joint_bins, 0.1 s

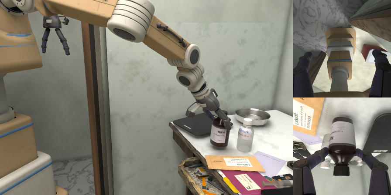R joints 16 79 -44 68 -25 -13 17, 369 -739 98, 46 -37 -81, 61 79 -1, 53, tips 0 -35 146, 0 34 147. L joints 117 -14 -92 91 -80 25 -73, 283 -30 320, 0 0 -100, 0 -100 0, 126, tips 0 75 146, 0 -74 147. Torso joints 563. Camera -411 -872 430, 83 46 -30, 49 -87 0

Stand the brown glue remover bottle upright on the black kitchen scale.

129 129 129 130 126 127 129 77 128 128 128 128 128 128 128 128 128 128 128 128 128 255 128 128 128 128 128 128 128
